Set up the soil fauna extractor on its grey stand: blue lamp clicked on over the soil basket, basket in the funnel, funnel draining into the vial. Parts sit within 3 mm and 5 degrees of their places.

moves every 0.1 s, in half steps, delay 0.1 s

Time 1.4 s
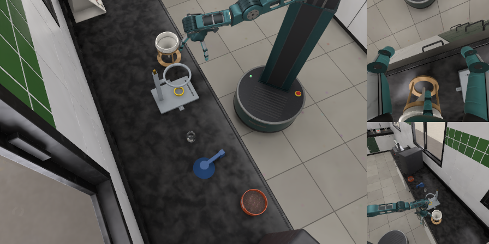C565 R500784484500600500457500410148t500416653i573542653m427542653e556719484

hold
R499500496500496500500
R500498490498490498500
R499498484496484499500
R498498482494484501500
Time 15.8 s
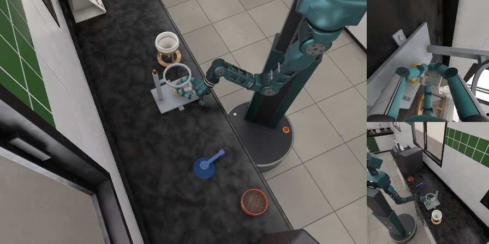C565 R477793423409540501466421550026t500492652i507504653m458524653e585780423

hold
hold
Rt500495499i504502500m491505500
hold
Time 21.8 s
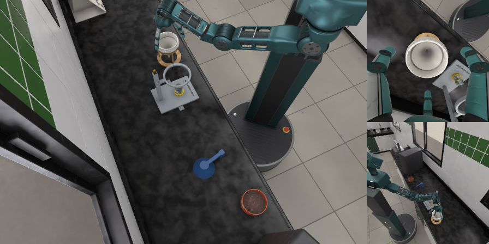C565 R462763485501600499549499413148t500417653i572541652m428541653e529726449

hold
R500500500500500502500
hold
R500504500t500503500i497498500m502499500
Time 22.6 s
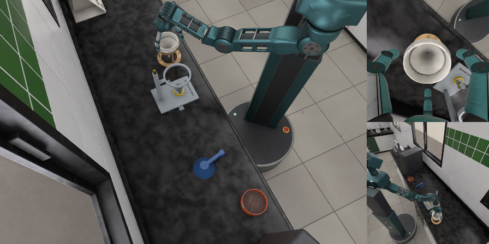C565 R462768485500600500549500413130t500427653i563536653m436537653e530729448

R500522500t500505499i490494500m509495499
R500514500t500505499i490494500m509495499
Rt500506500i491495500m509495500
Rt500508500i501500500m504497500
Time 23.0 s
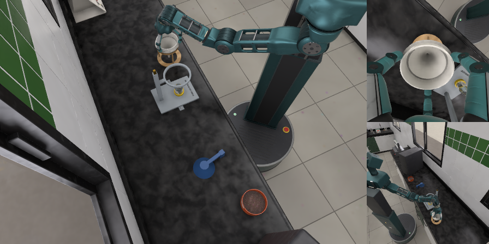C565 R462772485500600500549500413109t500434652i552530652m446531652e530731448

Rt500499500i498499500m502499500
Rt500503501i490494500m510494500
Rt500509501i480489499m518490499
Rt500516501i477487498m523487499
Rm522488498
hold
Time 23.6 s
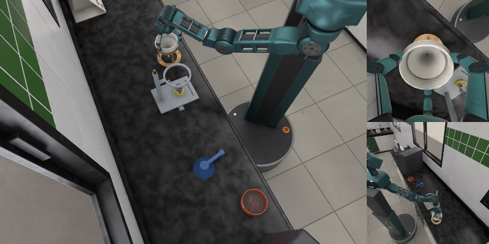C565 R462772485500600500549500413105t500435653i551529653m448530652e530731448

R500498500
R500486500
R500466500
R500438500
R502414498500498500500
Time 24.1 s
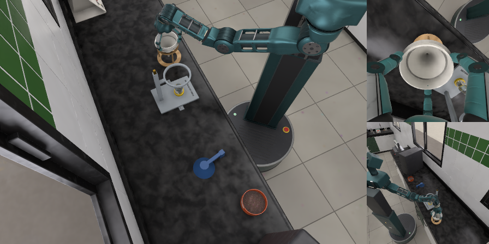C565 R462770485500600500549500413105t500436653i551529653m448530652e530730448

R501392485500494500500
R501384465500490500500
R496402431500484500500
R493434405500480500500
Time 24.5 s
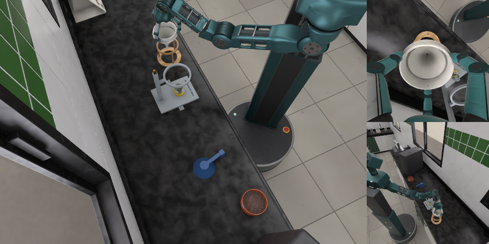C565 R462748482499600500552501415105t500436653i551529653m448530652e527722448

R491478398500478500500
R491510406500480498500
R494520430500486498500
R495514456498492500500
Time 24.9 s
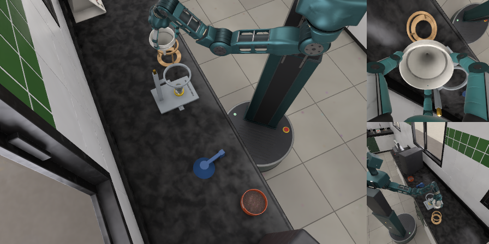C565 R460742463499600501564501423105t500436653i551529653m448530652e524723438

R498506480498496500500
hold
hold
R500500500i479486498
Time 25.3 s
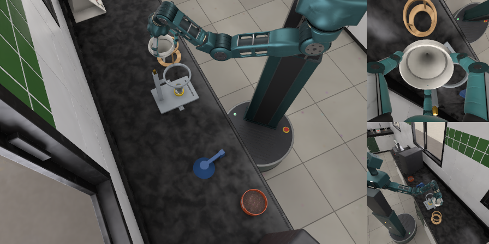C565 R460743457500600500567500426105t500436653i551529653m448530652e524725435

Ri479486498
R500492500i479486498e500494500
R502480500i479486498e500482500
R502466500i479486498e500466500
R502454500t500514500i479486498e500454500
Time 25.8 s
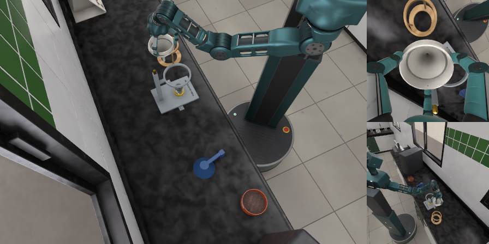C565 R460742457500600500567500426105t500436653i551529653m448530652e524723435

R500444500i479486498m521487498e498448500
R500448500i479486498e498452500
R500456500i479486498e500456500
R500456500i479486498m521487498e500456500
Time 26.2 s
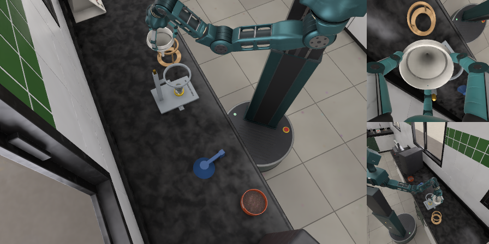C565 R460731457499600500567500426105t500436653i551529653m448530652e524713435

R500454500i479486498m521487498e500456500
R502458500i479486498m521487498e500460500
R502460500i479486498m521487498e500462500
R502464500i479486498m521487498e500464500
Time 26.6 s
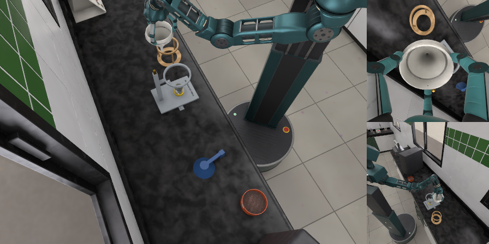C565 R460722457499600500567500426105t500436653i551529653m448530652e524704435

R500460500i479485498m521487498e500460500
R500460500i479485498m521487498e500460500
R500460500i479485498m521487498e500460500
R502464500i479485498m521487498e502462500
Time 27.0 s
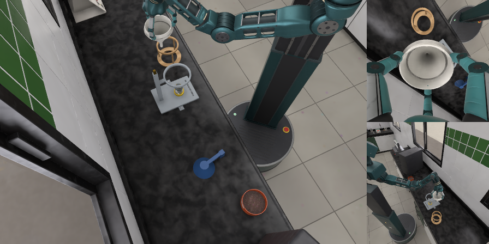C565 R460714457499600500567500426105t500436653i551529653m448530652e524696435

R502468500i479485498m521487498e504466499
R500480500i480485498m521487498
Ri480485497m521487498
Ri480485497m521487498
